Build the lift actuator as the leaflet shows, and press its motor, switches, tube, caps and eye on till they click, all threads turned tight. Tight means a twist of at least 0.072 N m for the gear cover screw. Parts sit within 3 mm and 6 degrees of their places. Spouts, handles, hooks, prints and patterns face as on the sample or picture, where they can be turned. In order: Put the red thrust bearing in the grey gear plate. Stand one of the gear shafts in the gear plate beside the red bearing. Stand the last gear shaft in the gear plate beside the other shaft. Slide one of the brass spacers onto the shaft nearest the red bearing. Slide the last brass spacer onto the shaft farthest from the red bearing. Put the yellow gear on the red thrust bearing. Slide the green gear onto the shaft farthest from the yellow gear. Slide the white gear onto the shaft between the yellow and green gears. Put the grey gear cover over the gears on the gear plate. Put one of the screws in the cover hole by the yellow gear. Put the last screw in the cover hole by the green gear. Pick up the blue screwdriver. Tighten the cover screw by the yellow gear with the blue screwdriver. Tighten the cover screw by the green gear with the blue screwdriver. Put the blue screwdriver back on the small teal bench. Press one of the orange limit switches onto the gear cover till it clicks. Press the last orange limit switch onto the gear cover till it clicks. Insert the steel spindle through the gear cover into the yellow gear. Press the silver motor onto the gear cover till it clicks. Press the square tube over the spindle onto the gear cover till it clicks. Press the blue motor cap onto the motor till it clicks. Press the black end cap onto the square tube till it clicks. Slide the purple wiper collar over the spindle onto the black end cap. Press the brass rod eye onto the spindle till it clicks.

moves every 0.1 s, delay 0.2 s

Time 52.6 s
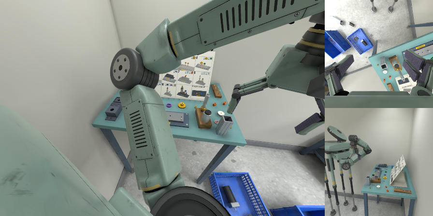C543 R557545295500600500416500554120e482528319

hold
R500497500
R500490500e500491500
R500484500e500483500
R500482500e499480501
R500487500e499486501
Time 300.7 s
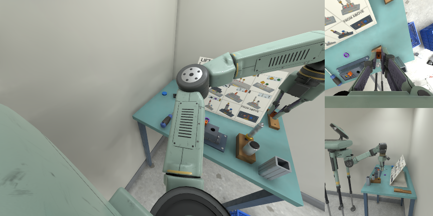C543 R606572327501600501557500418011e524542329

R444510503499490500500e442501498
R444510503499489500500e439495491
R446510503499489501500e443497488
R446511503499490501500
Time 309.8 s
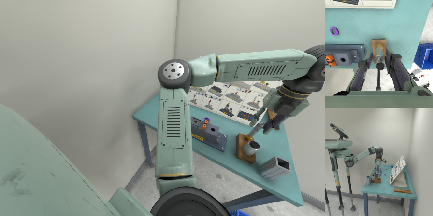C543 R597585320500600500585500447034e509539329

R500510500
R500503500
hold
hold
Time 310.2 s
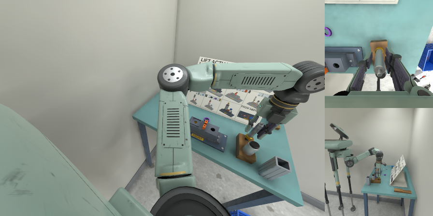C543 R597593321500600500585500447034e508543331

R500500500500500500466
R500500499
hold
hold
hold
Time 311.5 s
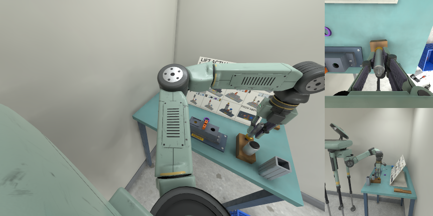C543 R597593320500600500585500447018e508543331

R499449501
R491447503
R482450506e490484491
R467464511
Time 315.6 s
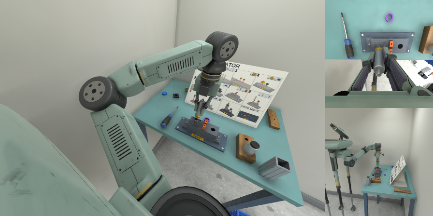C543 R541579340500600500585500447018e458545315

R501500500
R502500501
R501500501
R499500501
R497500500
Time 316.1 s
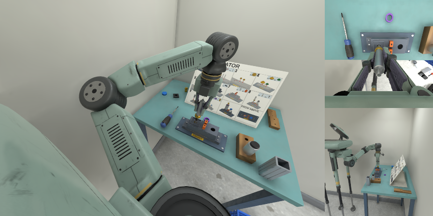C543 R541580341500600500585500447018e458545316

hold
R498499498
R499499497
R501499498
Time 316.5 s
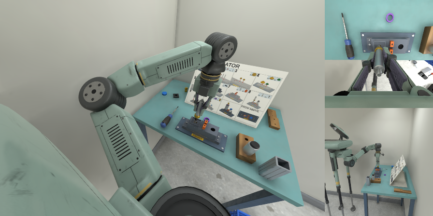C543 R540580341501600500585500447018e457545315

R502500499
R502500500
R502499501
R502499502
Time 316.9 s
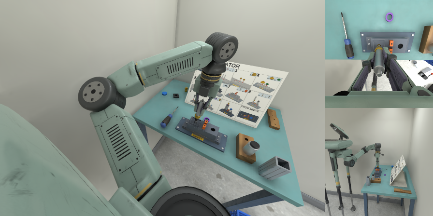C543 R541580340500600500585500447018e457545315

R501500502
R499500501
R498500499
hold
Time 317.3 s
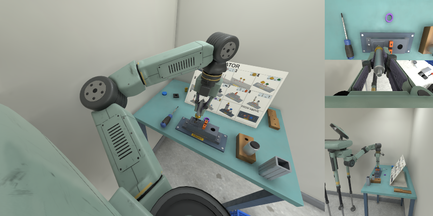C543 R541580340500600500585500447018e458545316

hold
hold
R500501500
R500503501
R500505501
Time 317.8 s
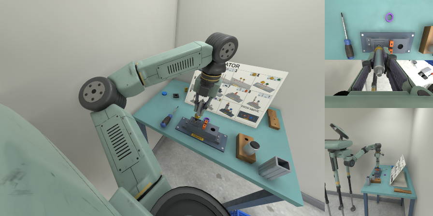C543 R541580340500600500585500447018e458545315

R500506500
R500506500
R500505500
R500504500
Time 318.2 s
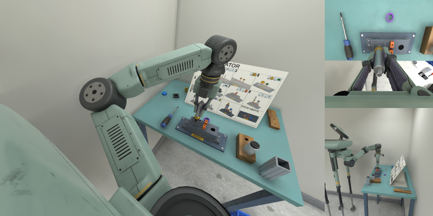C543 R541582341500600500585500447018e457546315

hold
hold
R500501500500499501510
R500500500500499501509
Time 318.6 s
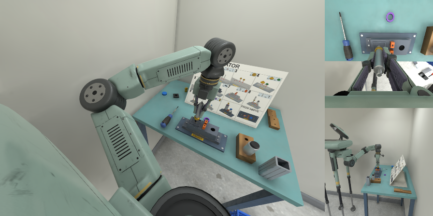C543 R541583341500600500585500447018e457547316

R500500500500500500500
hold
hold
hold
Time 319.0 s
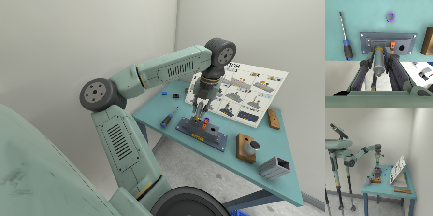C543 R541583341500600500585500447027e457546316

hold
hold
hold
R500489500500500500525
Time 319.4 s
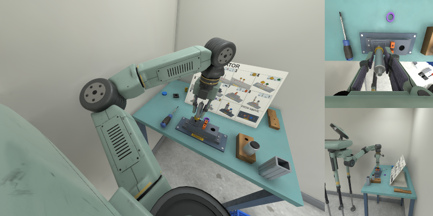C543 R541583341500600500585500447027e457546316

R500477500
R500463499
R501455499
R506451496
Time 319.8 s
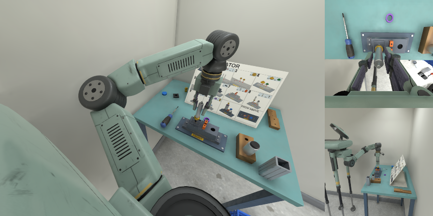C543 R541577341500600500585500447034e458544315

R513454491
R525473483
R535495476
R539514473
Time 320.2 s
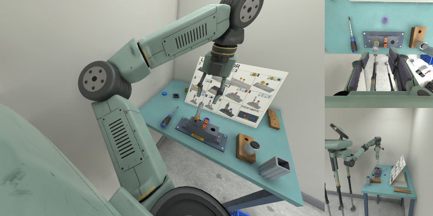C543 R544558338500600500585500447052e464534314

R538524473
R537530475e523504514
R536531475e528515522
R537531475e530516522
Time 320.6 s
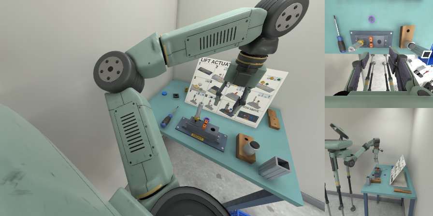C543 R560563327499600501585501447052e473530316

R537530475e531509515
R535529475e533511515
R534528475e536518517
R531525479e533515514
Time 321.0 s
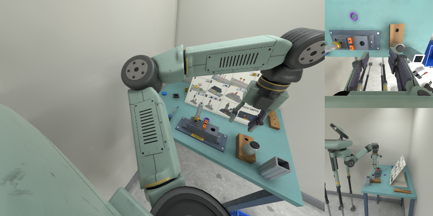C543 R575576317499600500585501447052e486534324

R526521483
R520516486
R514512490
R508506494
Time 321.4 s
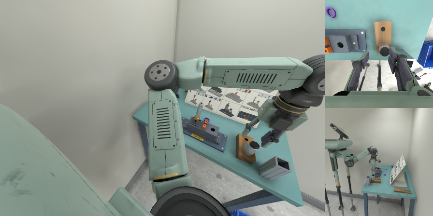C543 R587586308500600500585501447052e499539329

hold
hold
hold
hold
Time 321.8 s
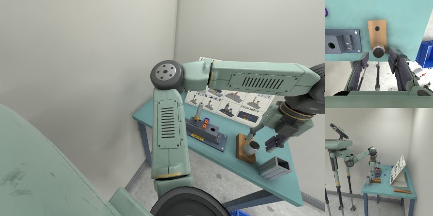C543 R590589306500600500585500447052e504539329

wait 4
R500507500
R500515500
R499520500
R499520500
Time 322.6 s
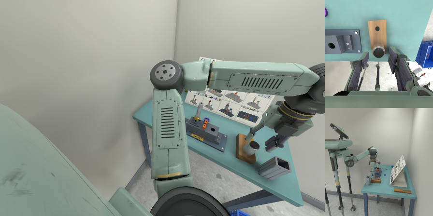C543 R590589306500600500585500447052e503540330

R499518500
R500514500500501500500
hold
R500502500
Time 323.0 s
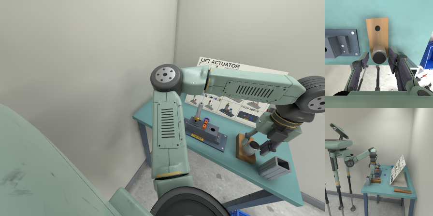C543 R590597306500600500585500447052e503543331

hold
hold
R501500500500500500460
R501500500500500500460
R501500500500500500460
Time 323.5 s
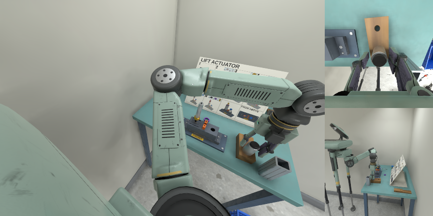C543 R590599306500600500584500446052e503544331

R500500500500500500460
R500500500500500500461
hold
hold
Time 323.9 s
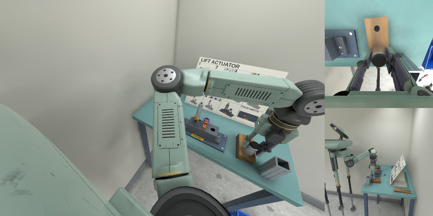C543 R590599306500600500584500446037e503544331

hold
hold
hold
R500490500
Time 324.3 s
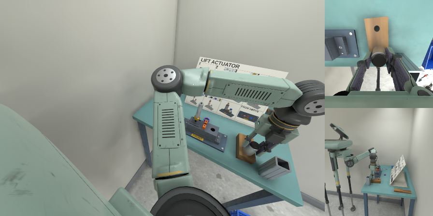C543 R590599306500600500584500446036e503544331

R500478500
R499464501
R497456502
R489454508
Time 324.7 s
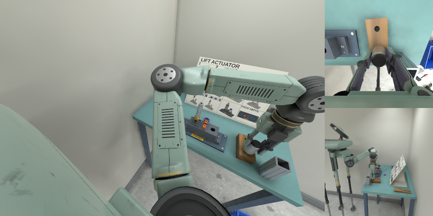C543 R590595306500600500584500446036e503542330

R480459514
R470469522e472499496
R464481527
R461490530
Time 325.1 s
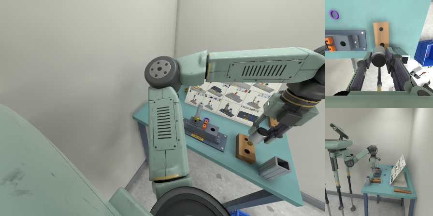C543 R585578309500600500584500446036e499536327

R459494530
R460499529
R463504527
R475515518
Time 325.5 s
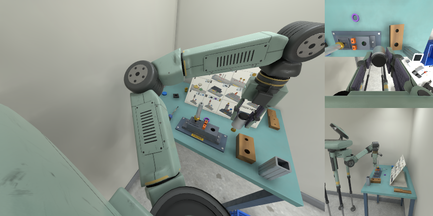C543 R570572321500600500584500446036e484539326

R487524510e484510497
R496526503e489499494
R499520501500499500500e493497495
R500510499e497499498
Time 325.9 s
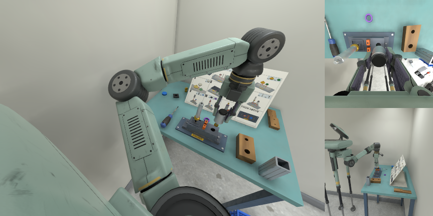C543 R559577329500600500584500446036e473544324

R500503500
hold
hold
hold
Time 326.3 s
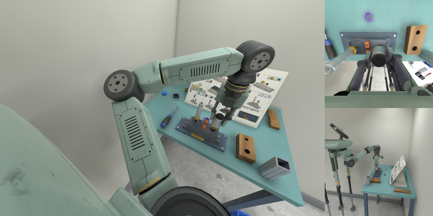C543 R558583329500600500585500447036e471544323

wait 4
R501500500
R501502500
R500503500
R500504499500501500500
R500505499
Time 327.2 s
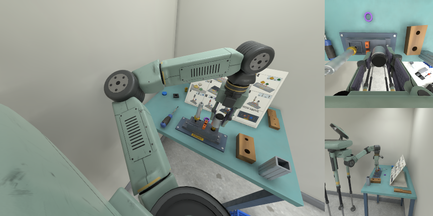C543 R559583329500600500585500447036e471544323

R500505500
R500505501
R500505500
R500505500
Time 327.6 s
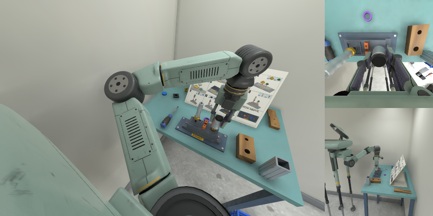C543 R559585329500600500584500446036e471545323

R500504500
R500504500
R500505500
R500505500
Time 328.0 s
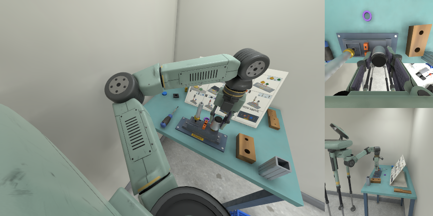C543 R559588329500600500584500446036e471546323

R500505500
R500505500
R500505500
R500503500
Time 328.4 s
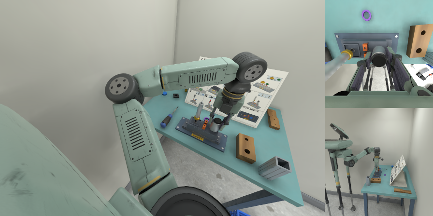C543 R559590329500600500584500446036e470547324

hold
hold
R499502499
R499504499
R499506500
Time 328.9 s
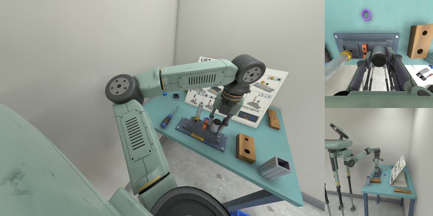C543 R559591329500600500584500446036e470548324

R499507500
R499508500
R500509500
R500510500
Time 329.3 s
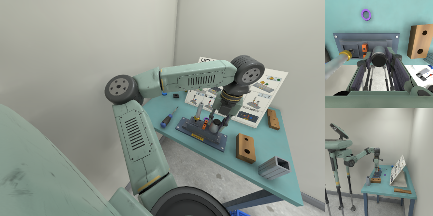C543 R559592329501600500584500446036e470548324

hold
hold
R499503499
R499498499
R499497499
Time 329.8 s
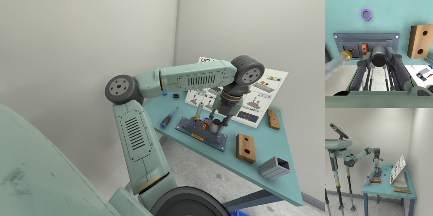C543 R559592329500600500584500446036e470548324

hold
hold
R500499500500500500500
hold
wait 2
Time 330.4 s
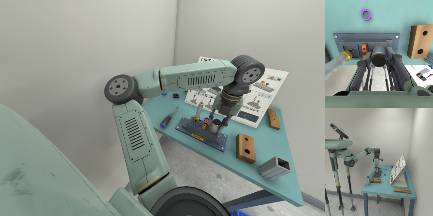C543 R559592329500600500584500446036e470548324

R499499499500500500510
R499499499500500500509
R500500500
hold
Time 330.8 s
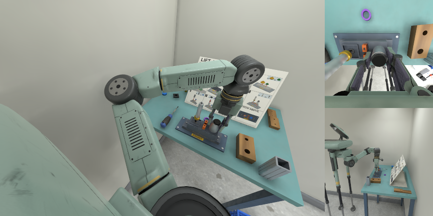C543 R558592329500600500584500446040e470548324

hold
hold
R500488500500500501509
R501475499
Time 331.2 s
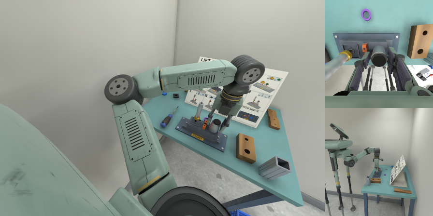C543 R559592329500600500584500446045e470548324

R505463494
R511462488500499500500
R523475478
R533494468500498500500
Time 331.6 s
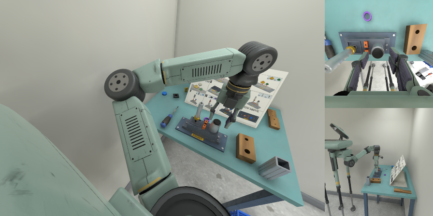C543 R560581328500600500585500447054e472543323

R538506463
R538510463500498500500e540499511
R537512464e544508515
R538513463499499500500e546507512
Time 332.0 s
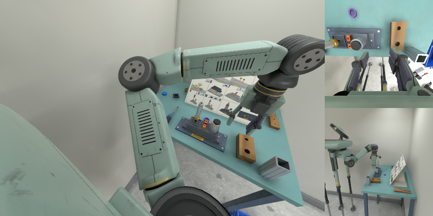C543 R573578315499600501586501449054e484535324

R537511464499499499500e548509510
R536511464500498499500e548508506
R532510469e541502501
R527508474500499500500e534498497
